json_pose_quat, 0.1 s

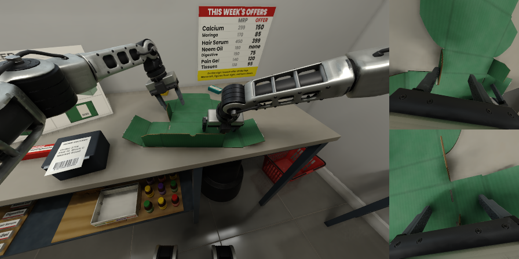R 512 -98 18, 47 0 -88, 0 -100 0, 110. L 603 90 74, 0 -34 -94, 0 -94 34, 68. Base. Head 0 42. Camera 121 0 364, 74 0 -67, 0 -100 0
{"right": {"position": [0.512, -0.098, 0.018], "rotation": [0.001, -0.971, 0.000, -0.241], "gripper": 0.110}, "left": {"position": [0.603, 0.090, 0.074], "rotation": [0.173, 0.985, -0.001, 0.000], "gripper": 0.068}, "base": [0.000, 0.000, 0.000], "head": [0.002, 0.735]}

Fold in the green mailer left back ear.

{"right": {"position": [0.514, -0.099, 0.000], "rotation": [0.000, -0.969, 0.001, -0.245]}, "left": {"position": [0.605, 0.074, 0.066], "rotation": [0.173, 0.985, 0.004, 0.018], "gripper": 0.050}}
